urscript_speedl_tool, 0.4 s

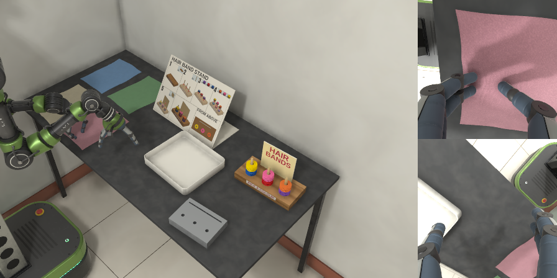R -386 1271 1322, 0 100 0, -100 0 -3, 126, tips 0 -75 146, 12 75 147, -12 74 147. L -634 1417 1543, -1 100 0, 69 1 72, 32, tips 0 25 145, 12 -24 146, -12 -24 146. Base. Camera 2214, 0 69 73, 100 0 0

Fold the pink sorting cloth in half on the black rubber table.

speedl(in_tool([0.000, 0.000, 0.000, 0.00, 0.00, 0.00]), a=5) # right
rq_move(0) # right
set_thumb([0.000, 0.000, 0.000]) # right
set_index([0.000, 0.000, 0.000]) # right
set_middle([0.000, 0.000, 0.000]) # right
speedl(in_tool([0.000, 0.004, -0.013, 0.02, -0.01, -0.02]), a=5) # left
rq_move(175) # left
set_thumb([0.000, 0.005, -0.001]) # left
set_index([0.000, -0.003, -0.001]) # left
set_middle([0.000, -0.001, -0.001]) # left
set_base([0.000, 0.000, 0.000])
